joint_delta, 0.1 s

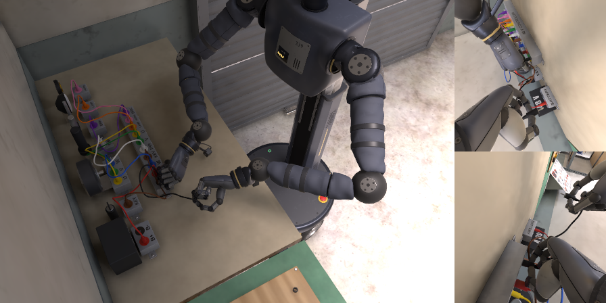R joints 43 23 -73 91 -24 -52 7, 647 -61 57, 82 -43 -38, 48 88 3, 0, tips 14 36 105, 18 57 108, 7 44 66, -10 41 58, -22 41 52. L joints 54 46 -83 108 -17 -38 9, 619 135 104, 90 25 -36, -26 96 0, 2, tips 20 -34 106, 19 -56 108, 7 -45 62, -10 -43 56, -22 -42 51. Torso joints 758. Base. Camera 917 618 1214, -37 -43 -82, -76 65 0

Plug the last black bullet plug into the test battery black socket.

R503498496503500493499506t503495502i499505500m499499506r500499505l500500504 L506501499503508498496499t501493496i501509494m500500500r500500500l500500500 B500500500
